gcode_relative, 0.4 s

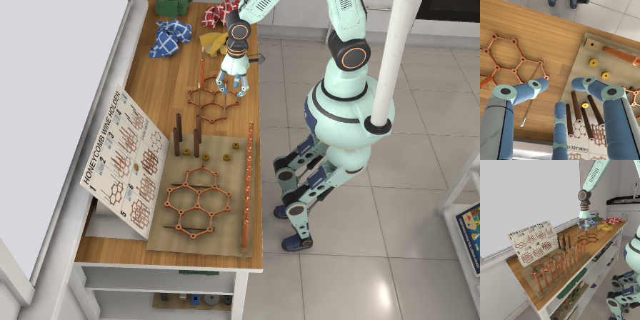R 355 -5 196, 1 0 -100, 43 90 1, 39, tips 0 -28 147, 24 14 147, -24 14 147. Base. Camera 570 1184 1189, -14 -65 -75, -99 15 6

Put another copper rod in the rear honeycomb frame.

G91 G1 X-29.3 Y83.3 Z-7.1 A-0.7 B0.1 C4.8 S39.7
